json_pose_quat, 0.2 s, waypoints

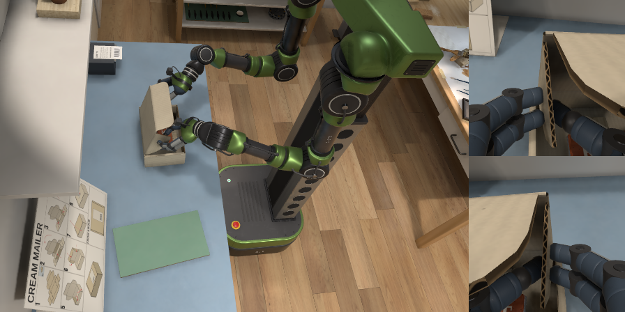R 554 -119 152, 81 8 -59, 10 -99 0, 0, tips 0 -7 143, 12 9 145, -12 8 145. L 538 80 150, 81 -4 -59, -4 -100 0, 0, tips 0 7 143, 12 -10 145, -12 -8 145. Base. Camera 587 846 1313, -21 -50 -84, -98 14 17
{"right": {"position": [0.554, -0.119, 0.152], "rotation": [0.024, -0.889, -0.045, -0.454], "gripper": 0.000, "thumb": [0.000, -0.007, 0.143], "index": [0.012, 0.009, 0.145], "middle": [-0.012, 0.008, 0.145]}, "left": {"position": [0.538, 0.080, 0.150], "rotation": [0.011, 0.892, -0.018, 0.452], "gripper": 0.000, "thumb": [0.000, 0.007, 0.143], "index": [0.012, -0.010, 0.145], "middle": [-0.012, -0.008, 0.145]}, "base": [0.000, 0.000, 0.000]}

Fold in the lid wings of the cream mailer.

{"right": {"position": [0.541, -0.119, 0.137], "rotation": [0.031, -0.843, -0.051, -0.534], "thumb": [0.000, -0.002, 0.140], "index": [0.012, -0.004, 0.138], "middle": [-0.012, 0.005, 0.144]}, "left": {"position": [0.526, 0.079, 0.136], "rotation": [0.027, 0.845, -0.044, 0.532], "thumb": [0.000, 0.001, 0.141], "index": [0.012, 0.005, 0.139], "middle": [-0.012, -0.005, 0.144]}}
